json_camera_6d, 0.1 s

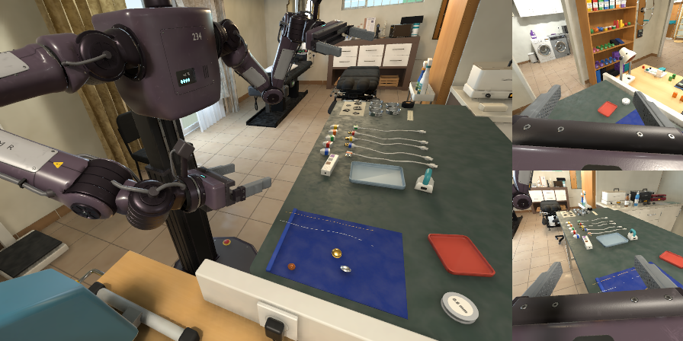R -22 10 529, 73 -22 64, 68 25 -69, 110. L 250 -326 618, 56 55 -62, -82 49 -30, 110. Base. Camera 500, -8 -85 -53
{"right": {"position": [-0.022, 0.010, 0.529], "rotation": [0.006, -0.943, -0.331, 0.679, 0.247, -0.692], "gripper": 0.110}, "left": {"position": [0.250, -0.326, 0.618], "rotation": [-0.139, -0.676, -0.723, -0.819, 0.489, -0.300], "gripper": 0.110}, "base": [0.000, 0.000, 0.000]}

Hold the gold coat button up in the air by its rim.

{"right": {"position": [-0.023, 0.010, 0.529], "rotation": [0.003, -0.943, -0.332, 0.678, 0.246, -0.693], "gripper": 0.110}, "left": {"position": [0.248, -0.327, 0.618], "rotation": [-0.142, -0.676, -0.723, -0.818, 0.492, -0.299], "gripper": 0.110}, "base": [0.023, 0.021, -0.009]}
